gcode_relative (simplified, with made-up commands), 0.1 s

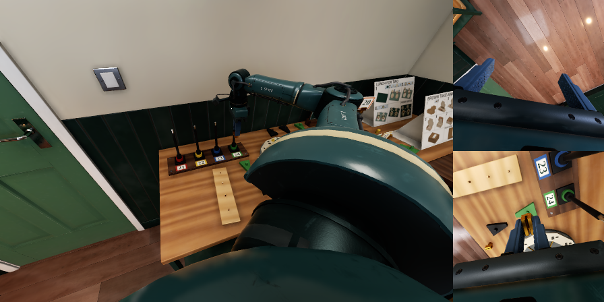R 381 -539 212, 0 1 -100, 75 -66 0, 15. L 291 438 285, 0 0 -100, -12 99 0, 110. Base. Head -53 40. Camera 81 -68 572, 46 -61 -64, -80 -60 0

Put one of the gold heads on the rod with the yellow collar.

T1 G91 G1 X24.5 Y9.0 Z7.4 A0.3 B-0.1 C1.1 S0.4
